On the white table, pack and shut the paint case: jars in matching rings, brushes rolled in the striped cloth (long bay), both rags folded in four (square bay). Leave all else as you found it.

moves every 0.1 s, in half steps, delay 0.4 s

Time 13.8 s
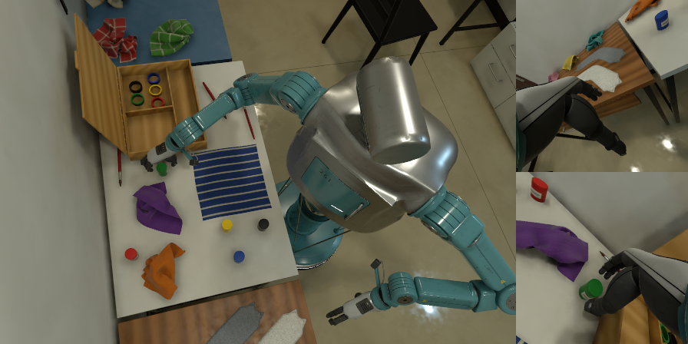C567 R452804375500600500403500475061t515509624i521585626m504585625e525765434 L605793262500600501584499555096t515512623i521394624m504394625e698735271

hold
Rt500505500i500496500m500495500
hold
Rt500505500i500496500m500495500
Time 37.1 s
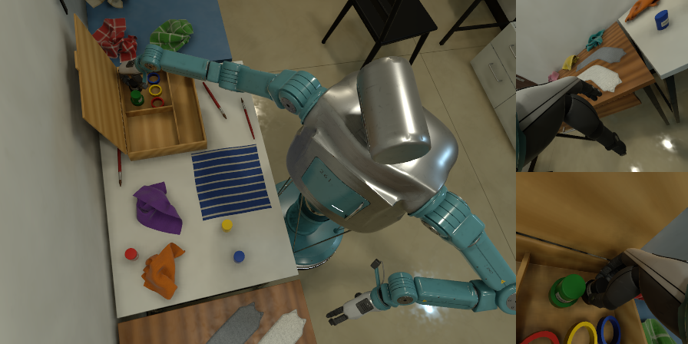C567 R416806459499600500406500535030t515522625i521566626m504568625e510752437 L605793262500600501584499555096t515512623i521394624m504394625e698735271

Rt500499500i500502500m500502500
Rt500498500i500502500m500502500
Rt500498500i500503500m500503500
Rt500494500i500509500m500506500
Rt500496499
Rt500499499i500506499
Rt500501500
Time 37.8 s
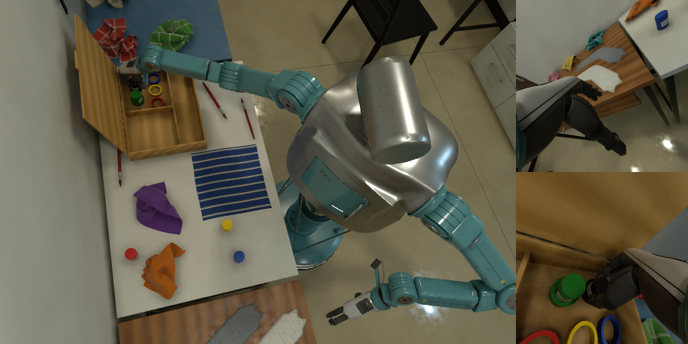C567 R416806459500600500406500535034t515520625i521568626m504570625e510753438 L605793262500600501584499555096t515512623i521394624m504394625e698735271

hold
hold
hold
hold
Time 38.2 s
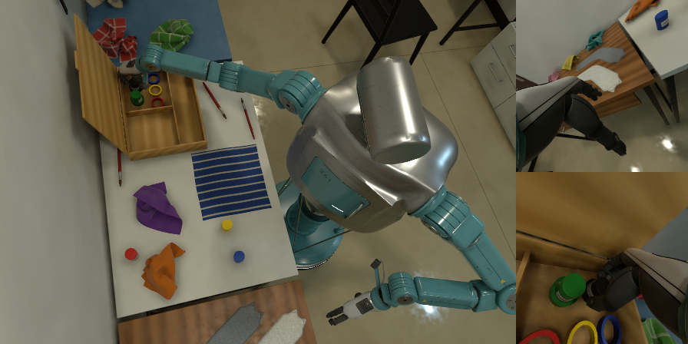C567 R416806459500600500406500535043t515517624i521576625m504575625e510753437 L605793262500600501584499555096t515512623i521394624m504394625e698735271

R501474498t500495500i500505501m500505501
R501446496t500490500i500512500m500511500
R505420493t500490500i500510500
R511412483i500506500
R524428455501494498500
R536456428501488498500
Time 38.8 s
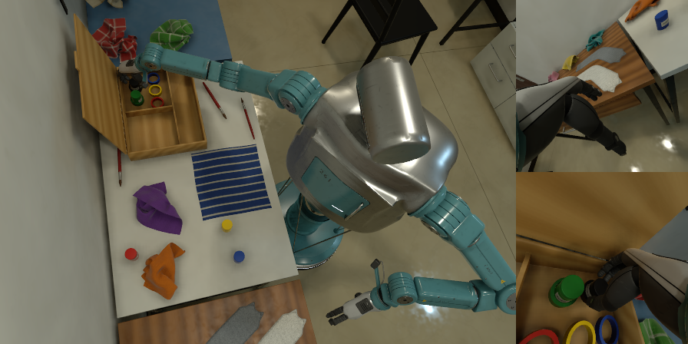C567 R417799459499600500407499535056t515512625i521583626m504582625e511752439 L605793262500600501584499555096t515512623i521394624m504394625e698735271

R543478411498482499500
R545488406498476499500
R546494404499474497500
R544498403501476498500
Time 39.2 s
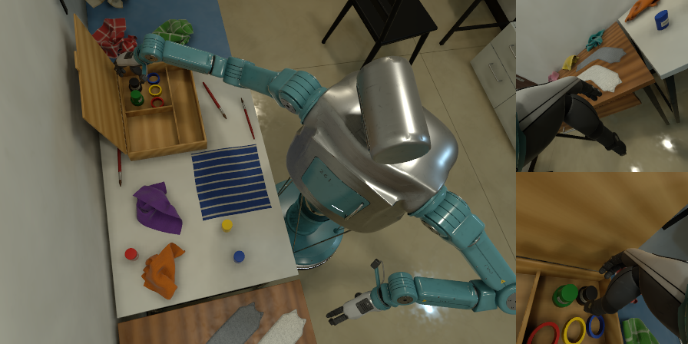C567 R422786448499600500405499530064t515507624i521587626m504586625e515753442 L605793262500600501584499555096t515512623i521394624m504394625e698735271

R544500403498478499500
R544502401498480499500
R544502403498480499500
R544502403498480499500
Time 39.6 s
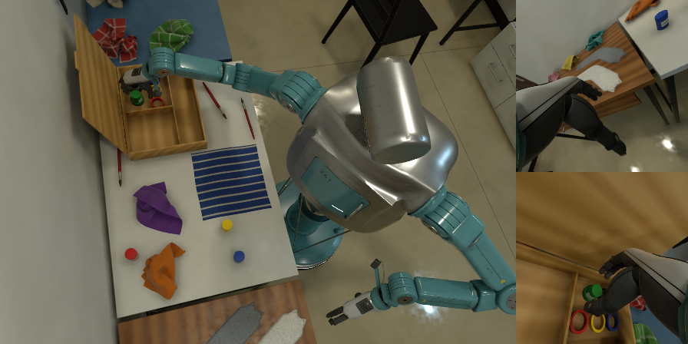C567 R430784431500600501401500515064t515507624i521587626m504586625e522759441 L605793262500600501584499555096t515512623i521394624m504394625e698735271

R546502404499480497500e507508492
R546500404501478498500e501506492
R547500407500478500500
R549502407498480499500
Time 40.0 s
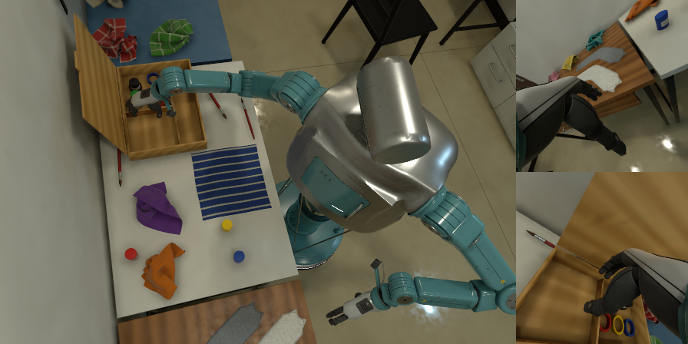C567 R440785410500600500400500501064t515507624i521587626m504586625e526763438 L605793262500600501584499555096t515512623i521394624m504394625e698735271

R550502410498480499500
R553502411498480499500
R557502413498480499500
R558502411499480497500
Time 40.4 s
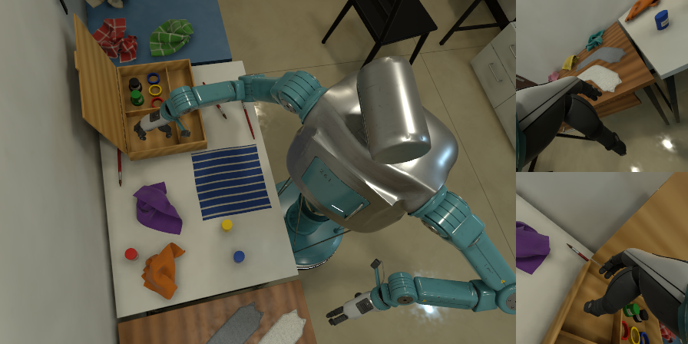C567 R450785391500600501401500486064t515507624i521587626m504586625e526765435 L605793262500600501584499555096t515512623i521394624m504394625e698735271

R559504413501478498500
R562504417500478500500
R564504417498478499500
R566504418498478499500
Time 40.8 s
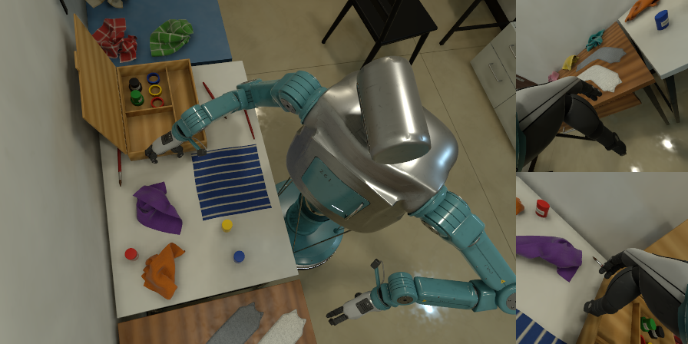C567 R461785372500600500404500472064t515507624i521587626m504586625e526768430 L605793262500600501584499555096t515512623i521394624m504394625e698735271

R567506421500478500500
R569506421500478500500
R571506422498480499500
R571504422498480499500
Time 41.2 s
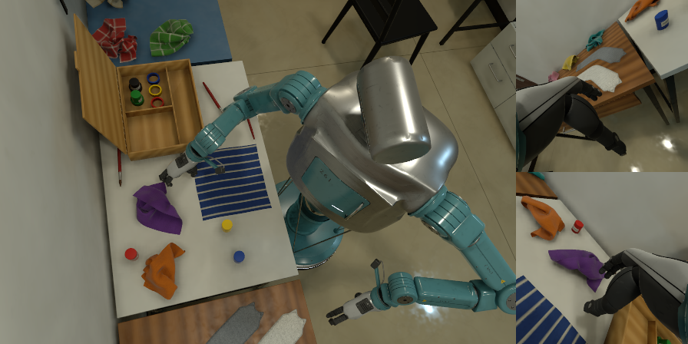C567 R476786352500600500411500455064t515507624i521587626m504586625e525771423 L605793262500600501584499555096t515512623i521394624m504394625e698735271

R569506421501478498500
R569506421501478498500
R571506422498478499500
R571506422498478499500
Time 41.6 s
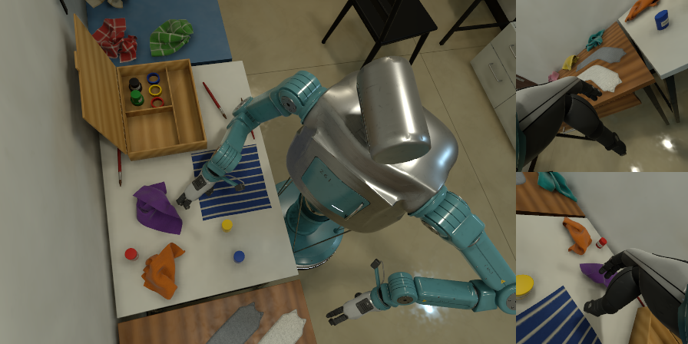C567 R489787338500600500417500444064t515507624i521587626m504586625e525775413 L605793262500600501584499555096t515512623i521394624m504394625e698735271

R571510422500476500500
R568512423500474500500e508504445
R568516423498474499500e509502448
R567522427498478499500
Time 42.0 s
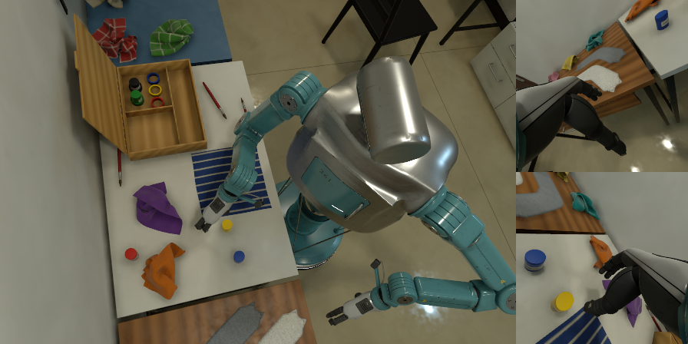C567 R506789319500600500429500430064t515507624i521587626m504586625e527777400 L605793262500600501584499555096t515512623i521394624m504394625e698735271

R552544443e508500473
R534566462e497498497
R515570482
R506558496
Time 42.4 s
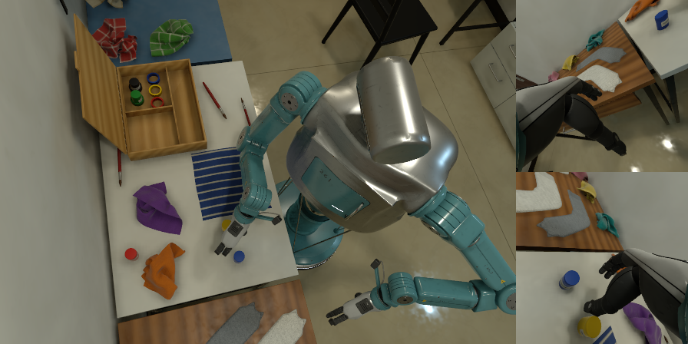C567 R518792305500600500441500420064t515507624i521587626m504586625e530778389 L605793262500600501584499555096t515512623i521394624m504394625e698735271

R502532501
hold
R499502502
hold
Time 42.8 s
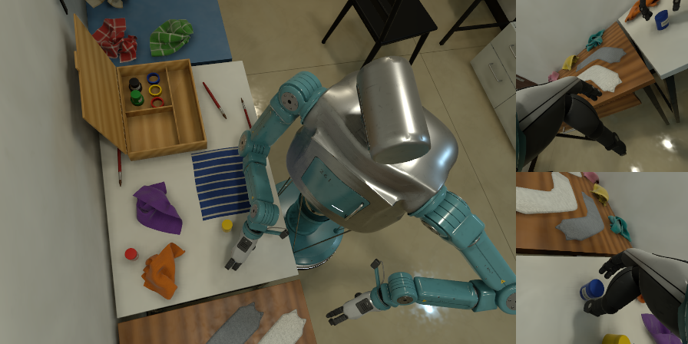C567 R523806300500600500442500419064t515507624i521587626m504586625e531778389 L605793262500600501584499555096t515512623i521394624m504394625e698735271

hold
R500500500500498500500t500506500i500496500m500495500
hold
Ri500496500
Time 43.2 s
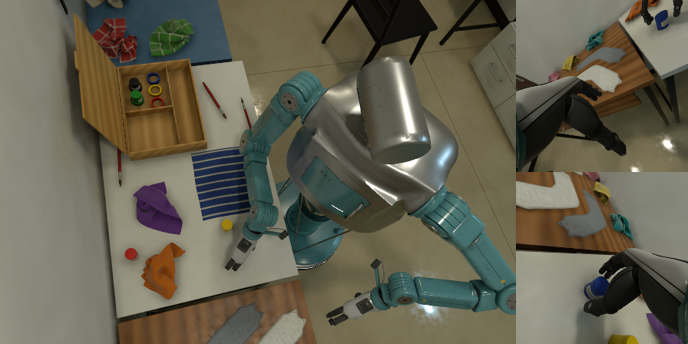C567 R523806300500600500442500419064t515507624i521587626m504586625e531779390 L605793262500600501584499555096t515512623i521394624m504394625e698735271

Rt500504500i500496500m500495500
Rt500504500i500495500m500495500
Rm500495500
Rt500504500i500495500m500495500
Rt500504500i500495500m500495500
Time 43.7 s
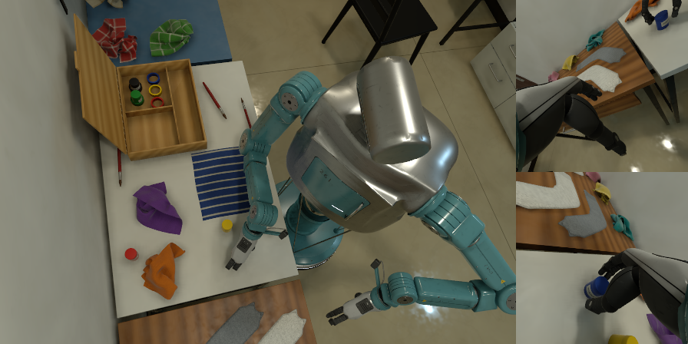C567 R523807300500600500442500418052t515514625i521581626m504580625e531779390 L605793262500600501584499555096t515512623i521394624m504394625e698735271

Rt500504500i500494500m500495500
Rt500504500i500494500m500495500
Rt500504500i500494500m500495500
Rt500504500i500494500m500495500
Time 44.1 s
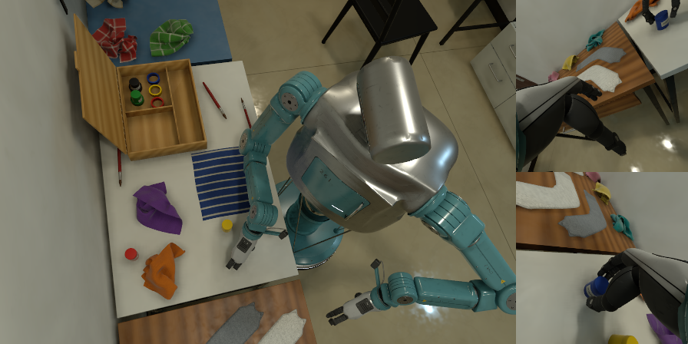C567 R523806300500600500442500418042t515518625i521575626m504574625e531779390 L605793262500600501584499555096t515512623i521394624m504394625e698735271

Rt500505500i500494500m500495500
Rt499500500i500494500m500501500
Rt500503499i500497499m500499499
Rt500509498i500495498m500498499
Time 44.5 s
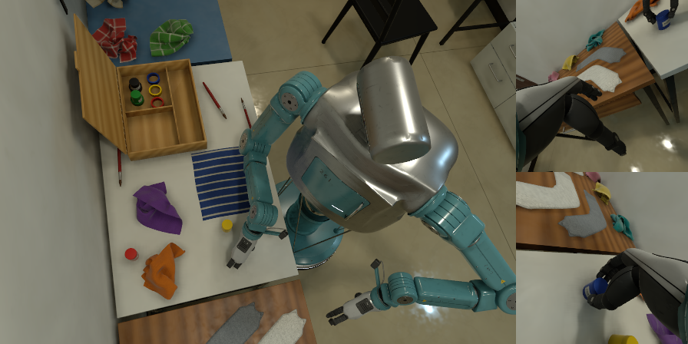C567 R523806300500600500442500418033t515521625i521569626m504569625e531779390 L605793262500600501584499555096t515512623i521394624m504394625e698735271

Rt501512498i499495498m500497499
Rt501509499i499496499
Rt501510498i499495498
hold
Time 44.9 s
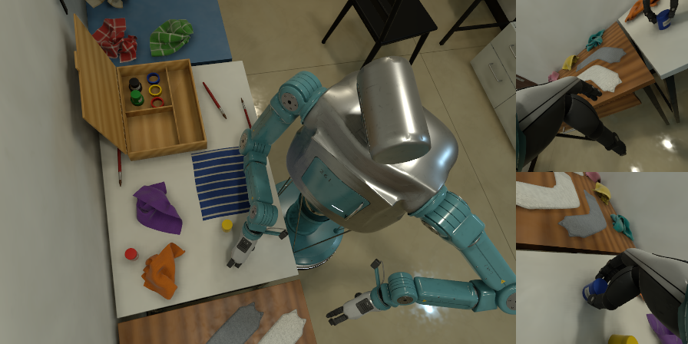C567 R523806300500600500442500418031t515521624i521567626m504569625e531779390 L605793262500600501584499555096t515512623i521394624m504394625e698735271

hold
Ri500494499m501497499
hold
hold
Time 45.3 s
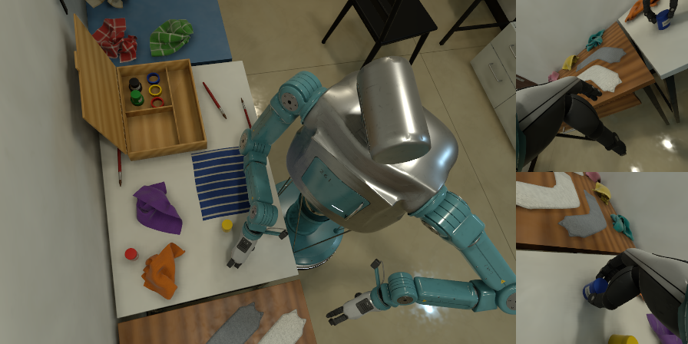C567 R523806300500600500442500418030t515523624i521567625m504569625e531779390 L605793262500600501584499555096t515512623i521394624m504394625e698735271

R498474499
R496446500
R490422505
R481414516501502498500
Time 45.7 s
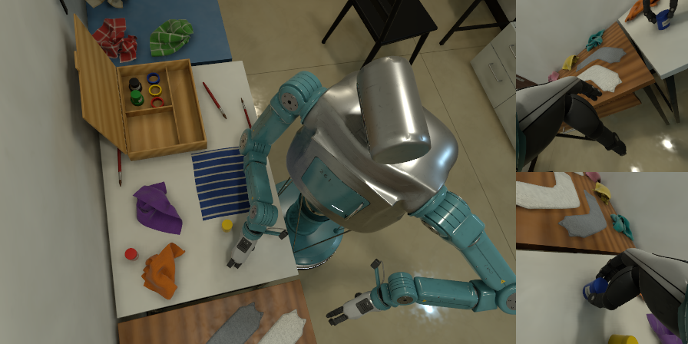C567 R523807300500600500442500418030t515523624i521567625m504569625e531779390 L605793262500600501584499555096t515512623i521394624m504394625e698735271

R463430539501506498500t501511498i500493498m500496499
R444456562500510500500t501512497i500492498m500495499
R433476575502516501500t501513497
R429484578502520501500i499492498e472490562
